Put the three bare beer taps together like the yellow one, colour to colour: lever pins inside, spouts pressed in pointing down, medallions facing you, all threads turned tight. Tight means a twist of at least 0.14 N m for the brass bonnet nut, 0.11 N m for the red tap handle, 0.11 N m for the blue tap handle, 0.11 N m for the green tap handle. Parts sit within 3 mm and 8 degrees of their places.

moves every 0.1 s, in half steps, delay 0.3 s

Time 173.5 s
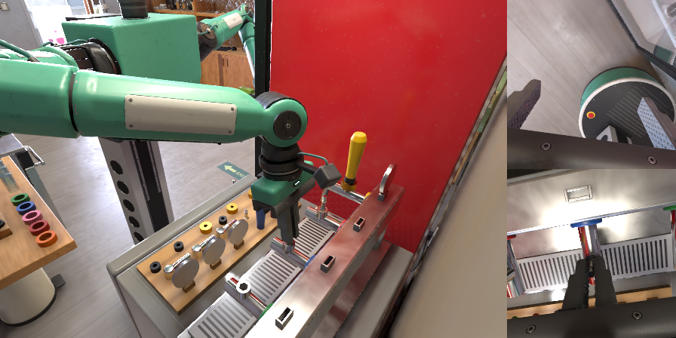C533 R515591337514598488434500425007e417520325 L511650561500600500502500400110e484530622

R496498502
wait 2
R497500503500500500519
hold
R497498500
hold
R497488500
R497470500
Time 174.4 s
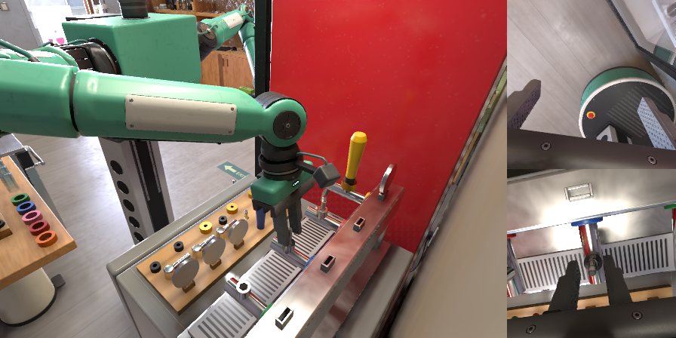C533 R514591338514598488434500425026e417520325 L511650561500600500502500400110e484529622

R495458506
R491456516
R485466537e496478504
R476484568e499480504
R467502589e502486504
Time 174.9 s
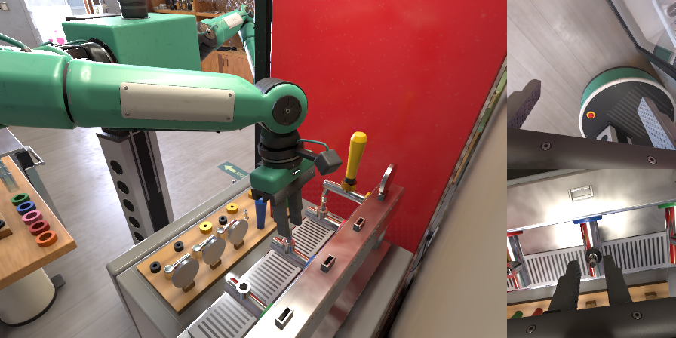C533 R514584339514598488434500425026e416519325 L511650561500600500502500400110e484529622

R463516599
R463526599
R463532596503500500500
R463540594
R464546592e537504513
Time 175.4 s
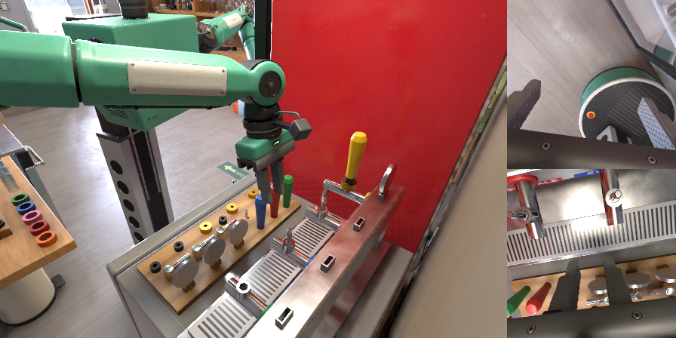C533 R507584360514598487434500425026e416514326 L511650561500600500502500400110e484530622

R467554589e546506515
R468560585e552514518
R471568576
R472580566
R477588552
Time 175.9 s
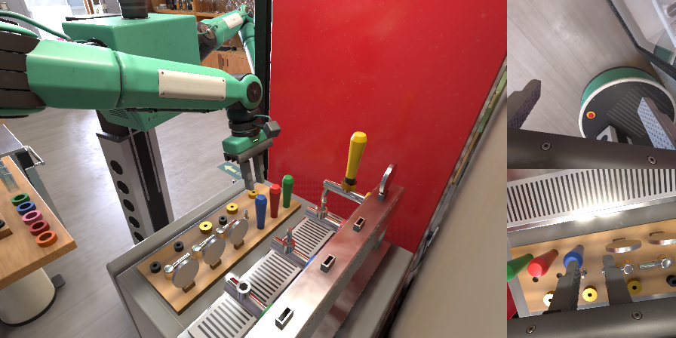C533 R498597385514598488433500425026e424515329 L511650561500600500502500400110e484530622

R482594538
R487588520e537550515
R493568507
R496542502
R497518500
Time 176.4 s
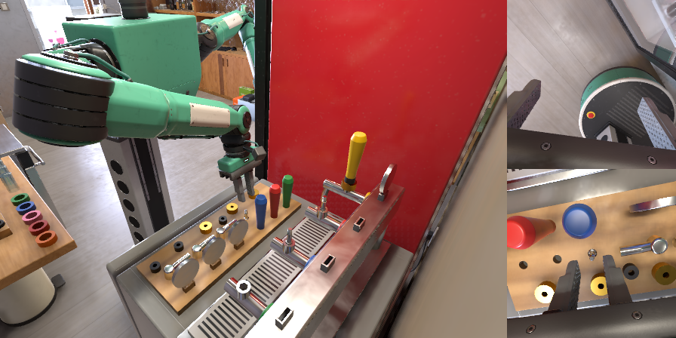C533 R492620399513598488433500426026e439527334 L511650561500600500502500400110e484530622

R497502497499498499500
hold
R497498500500500500500
R499506499
R499518499
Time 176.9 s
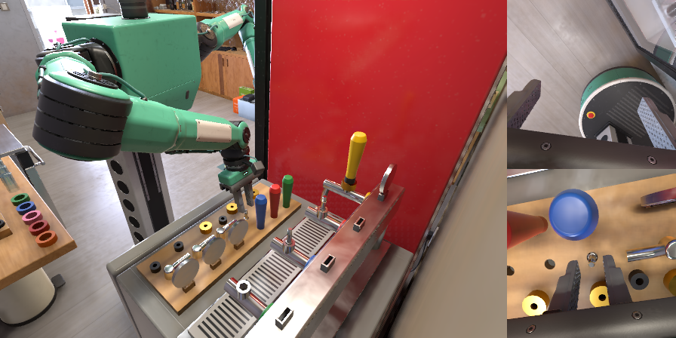C533 R492628400514598487434500425026e442532335 L511650561500600500502500400110e484530622

R499526499
R499528499
R499522499
R499510499
hold
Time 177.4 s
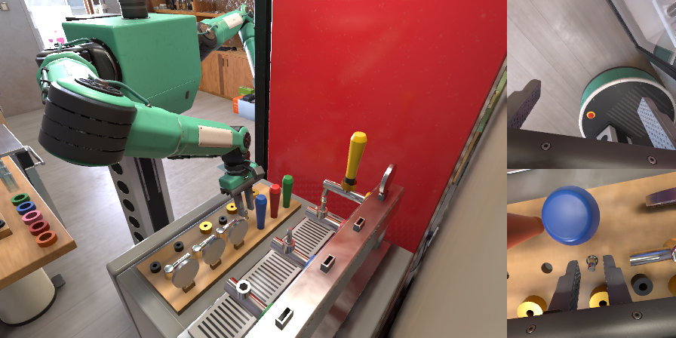C533 R493632400514598487434500425026e443535335 L511650561500600500502500400110e484530622

hold
R496498499500500500474
hold
hold
hold
hold
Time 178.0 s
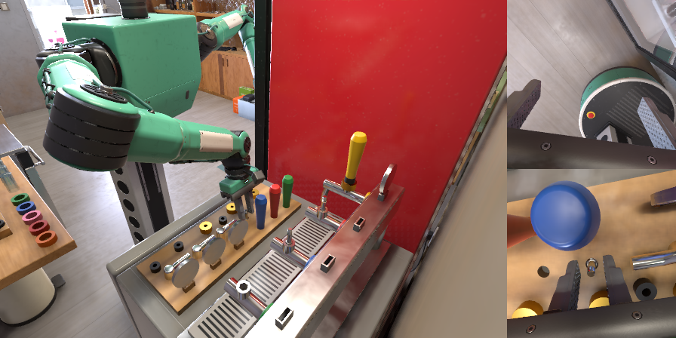C533 R493634400514598487434500425020e443537336 L511650561500600500502500400110e484530622

hold
R497482500
R499460499
R500438497
R498424496
R498410485e470442489
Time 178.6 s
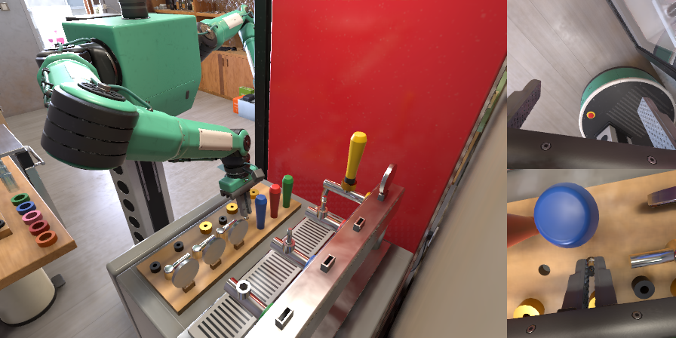C533 R492632400514598487434500425007e443536335 L511650561500600500502500400110e484530622

R497402473e457438485
R498400460e445442483
R499406448e437450480
R500412435
R501422425
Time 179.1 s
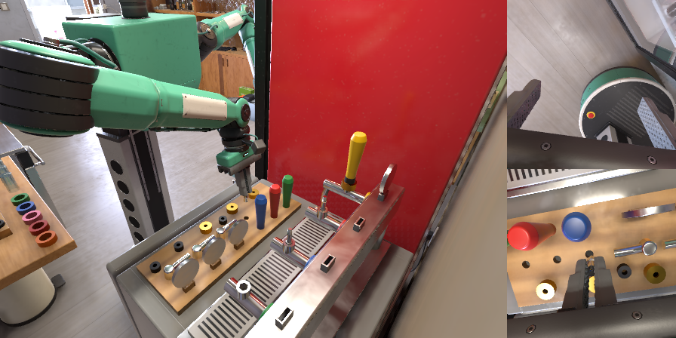C533 R493609395514598488434500425007e435523333 L511650561500600500502500400110e484529622

R501430416
R500440411
R500448405
R500456400
R500464397e446504488
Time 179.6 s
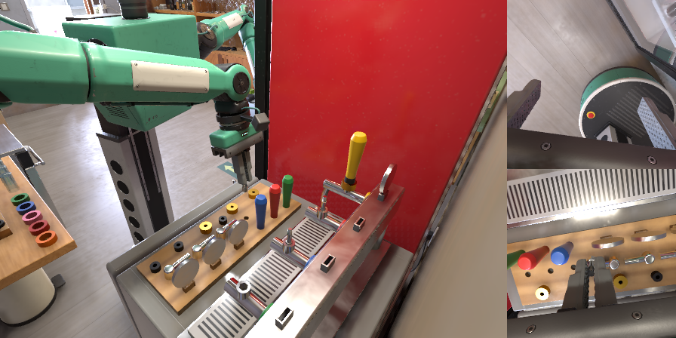C533 R493588376514598488434500425007e416514327 L511650561500600500502500400110e484530622

R500474397e454504491
R500480394499502499500e461510492
R500486391e469512493
R501496392e476514494
R500504394e487512496
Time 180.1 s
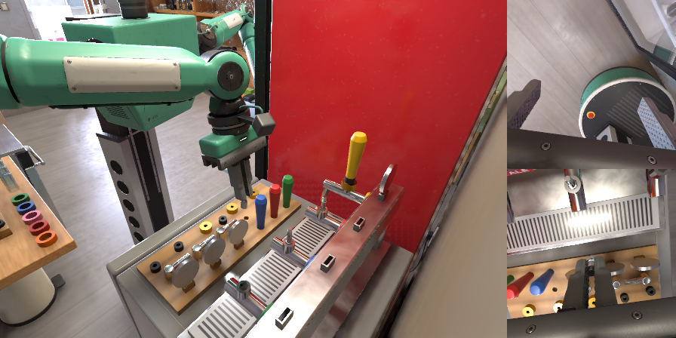C533 R494578349514598488434501425007e400515323 L511650561500600500502500400110e484530622

R499514401
R499524412
R499534442
R499536475
R498522493
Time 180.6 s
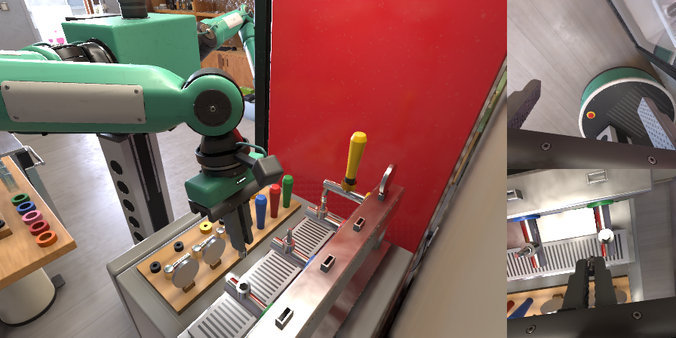C533 R494579321514598488434501425007e393518322 L511650561500600500502500400110e484530622

hold
hold
hold
hold
R499498501
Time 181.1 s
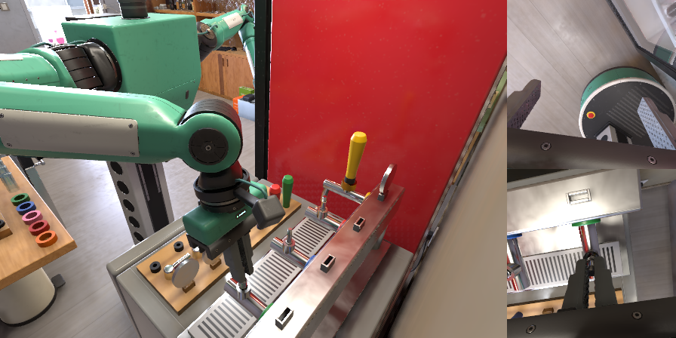C533 R494585315515598488433501425007e393522321 L511650561500600500502500400110e484530622

R500498503
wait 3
R497506500500498500500
R497516500
R497522500
R499520501
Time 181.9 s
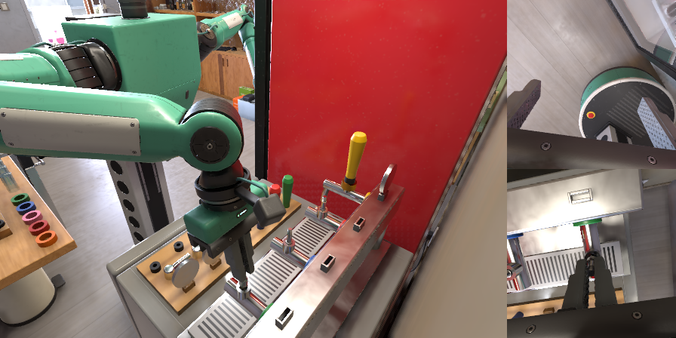C533 R495585315515598488433501425007e394522321 L511650561500600500502500400110e484530622

R499512501
hold
hold
R497498500501500501519
hold
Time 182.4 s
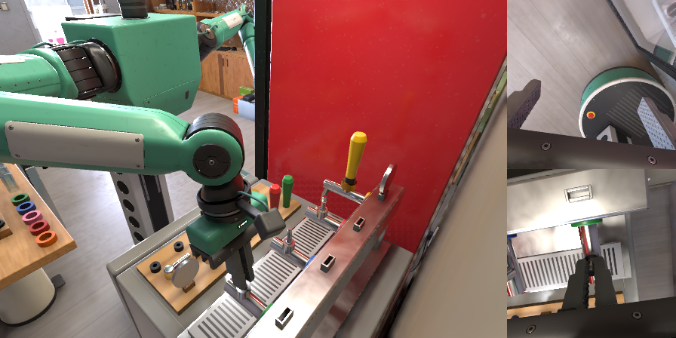C533 R495590315515598488434501425007e394523321 L511650561500600500502500400110e484530622

hold
hold
R499488501
R499470501
R499460507
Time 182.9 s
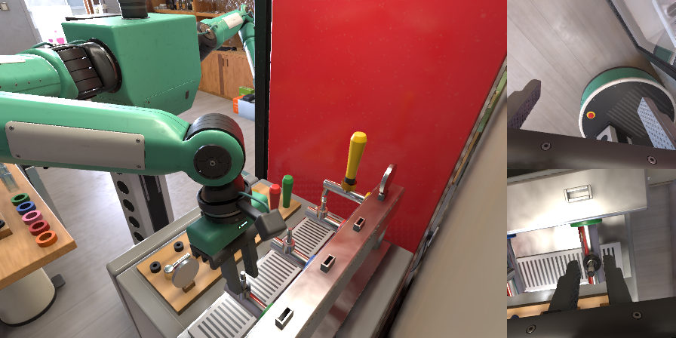C533 R495590315514598489434501425026e394523321 L511650561500600500502500400110e484530622

R497462519
R499476543501500501504e507482504
R500492571503500503500
R500508595503500503503
R500518606503500503500
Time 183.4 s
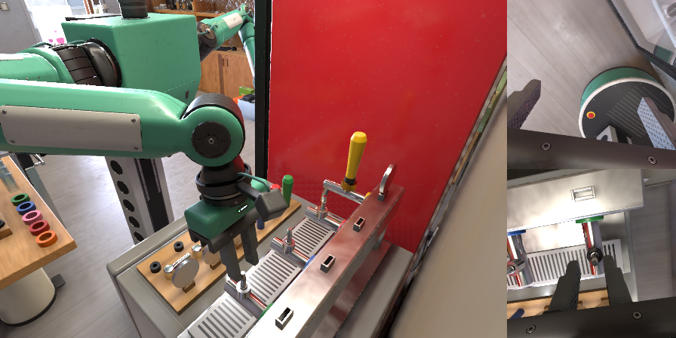C533 R495583317514598489434501425026e394521321 L511650561500600500502500400110e484530622

R502522608504500504504e540492507
R502524608504500504500e546488509
R500526609504500504503e550492511
R499528608504500504500e559498513
R500530606504500504503e564498516
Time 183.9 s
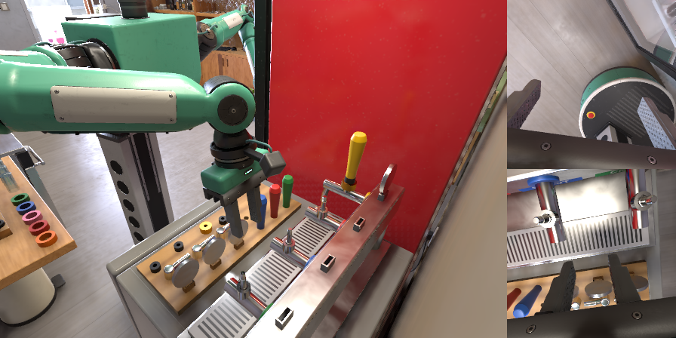C533 R495586341511599491434500425037e400519322 L511650561500600500502500400110e484530622

R500532606e567500518
R499536605503500503500e570502521
R500534603504500504500e575506525
R499536602504500504500e576508529
R499538602506500503500e578508536
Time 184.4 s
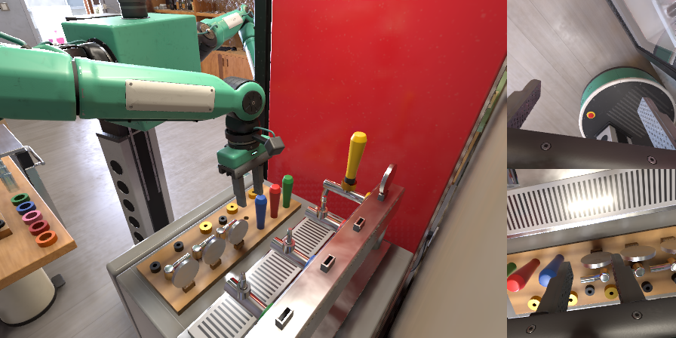C533 R496594370507600493434500425043e416517326 L511650561500600500502500400110e484530622

R500542600506500503500e579518538
R500544600503500503500e584522544
R500548598503500503500e583528549
R500552595504500504500e577536549
R500562586e571542549
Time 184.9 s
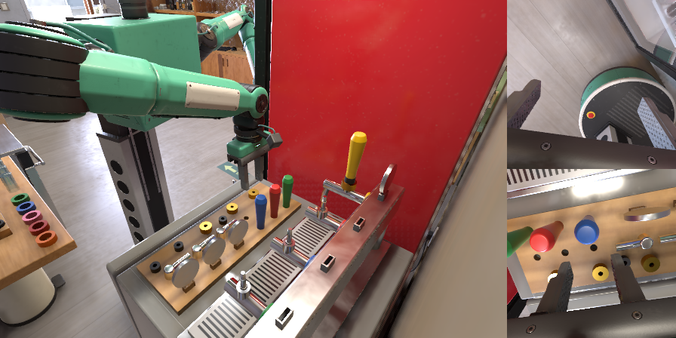C533 R497605398503600497434500425043e437519334 L511650561500600500502500400110e484530622

R498574574504498501500e561550545
R495572550503500503500e545552536
R497562521503500503500e525542520
R497542503e510530509
R496518499
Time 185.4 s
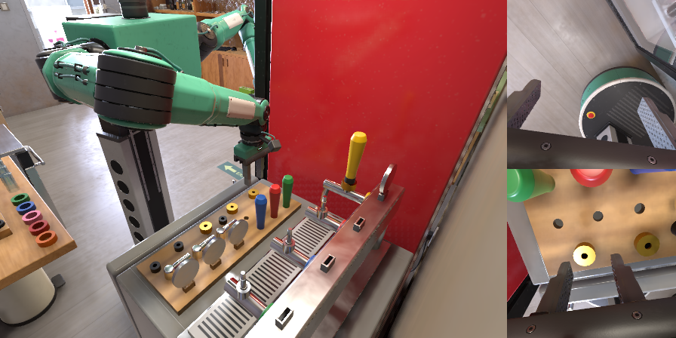C533 R498621423500600499434500425043e457529348 L511650561500600500502500400110e484529622

hold
hold
hold
hold
hold
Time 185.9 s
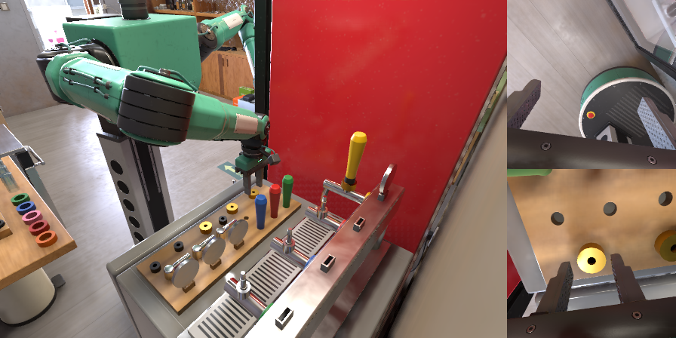C533 R497631426499600500434500425043e461536350 L511650561500600500502500400110e484530622

R497498497
R497498497
R497498497
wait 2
R497510500
R497522500
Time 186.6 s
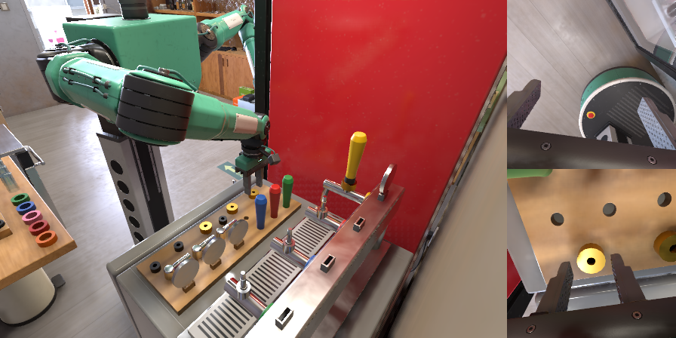C533 R497631425499600500434500425043e460535350 L511650561500600500502500400110e484530622

R497526500
R497524500
R497514500
hold
hold
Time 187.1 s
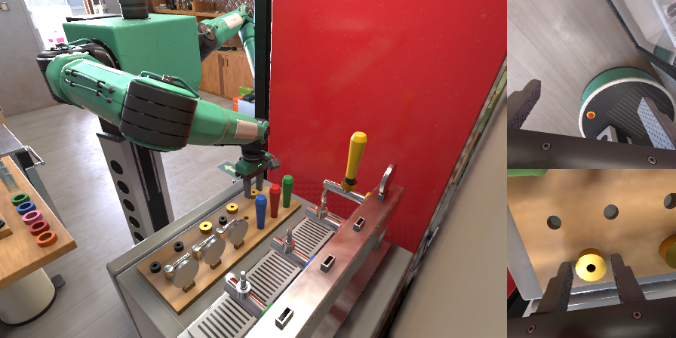C533 R497635426499600500434500425043e461538351 L511650561500600500502500400110e484530622

R496498499500500500460
R497500497500500500460
R499500499501500499460
R499500499501500499490
R497498500500500500490
R497500500500500500490
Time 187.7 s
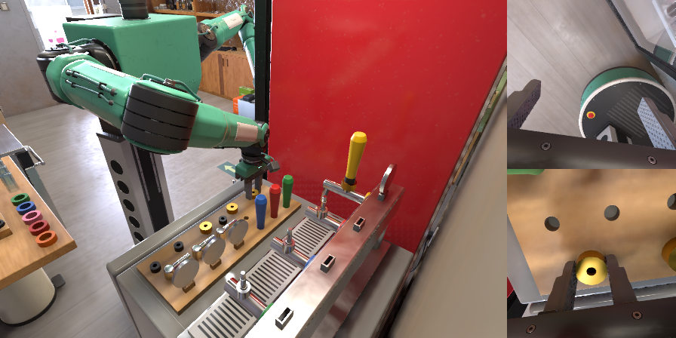C533 R497637425499600500434500425032e461539351 L511650561500600500502500400110e484530622

hold
hold
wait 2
R499476499500498500500
R498450496500496500500
R506422484500492500500
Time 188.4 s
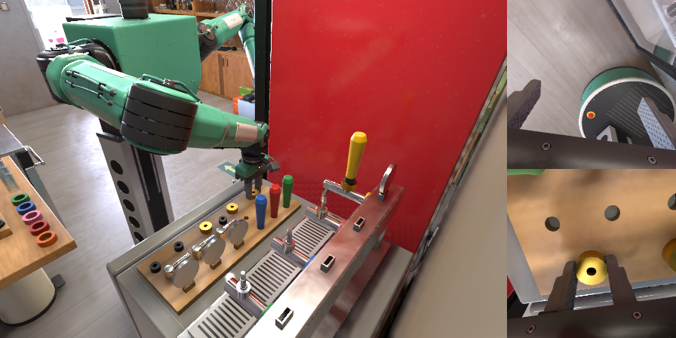C533 R497637426499600501434500425032e461540351 L511650561500600500502500400110e484530622

R516406471500488500500
R523406454500486500500
R531414439500486500500e462450473
R538420429500486500500
R541426426500486500500
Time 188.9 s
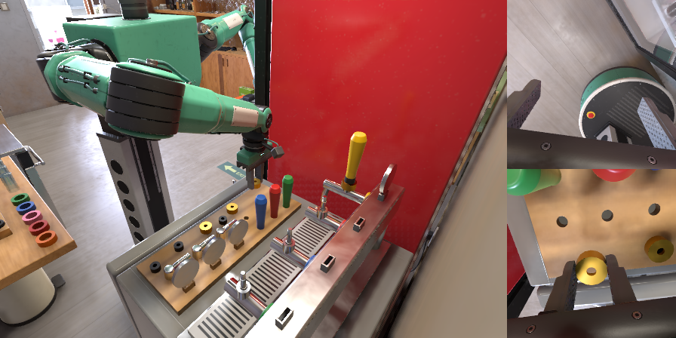C533 R499622422499600501438500421032e457530347 L511650561500600500502500400110e484530622

R542432422500486500500
R542436419499486499500
R544440416499484499500
R544444416500484500500
R544448413500486500500e486486495
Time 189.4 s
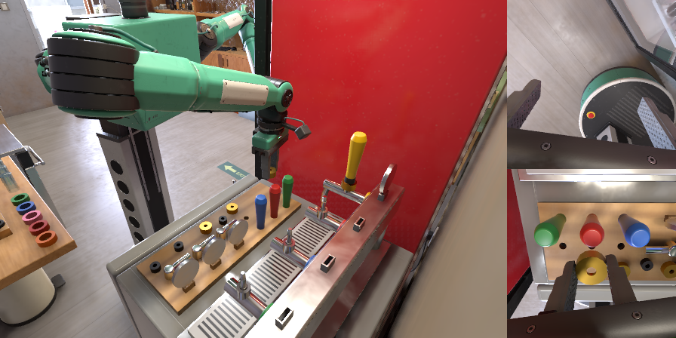C533 R510601404499600501450501414032e446520340 L511650561500600500502500400110e484529622

R546450412499486499500
R547452410499486499500
R547458410499486499500
R543472417497486500500
R537486428499488501500
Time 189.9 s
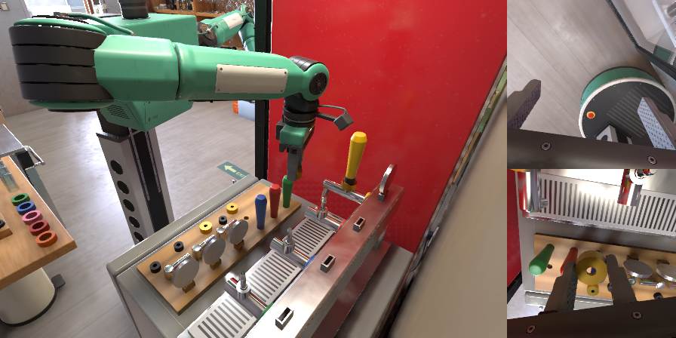C533 R522586381499600502462501407032e441517337 L511650561500600500502500400110e484530622

R523508454500492500500
R509524478499496499500
R500520494499498499500
hold
hold
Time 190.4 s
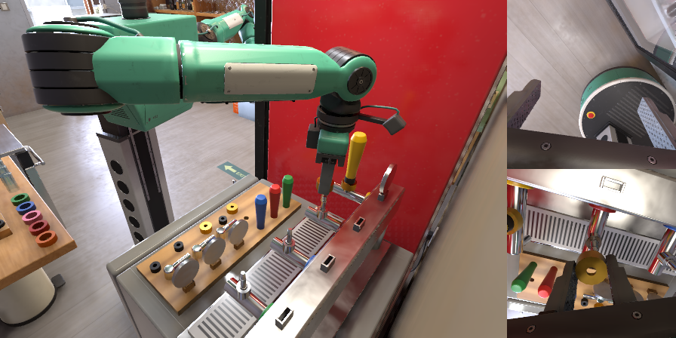C533 R534581361498600502473501404032e443519338 L511650561500600500502500400110e484530622

R496498499
hold
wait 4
R494512500
R494526500499500499500
R496534499e507512501
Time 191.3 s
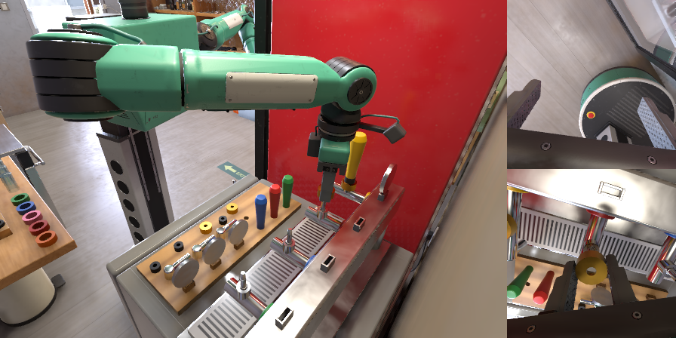C533 R534583360499600501474501403032e444520338 L511650561500600500502500400110e484530622

R499536499e504512501
R497534500
R497530500
R497516500
hold
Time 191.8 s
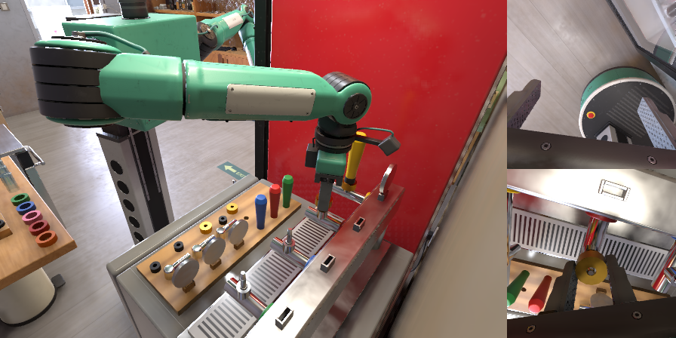C533 R534590360499600501474500403032e444523338 L511650561500600500502500400110e484529622

hold
hold
R497502500500546500500
R497502500500592500500
R497502500499610499500e503488506
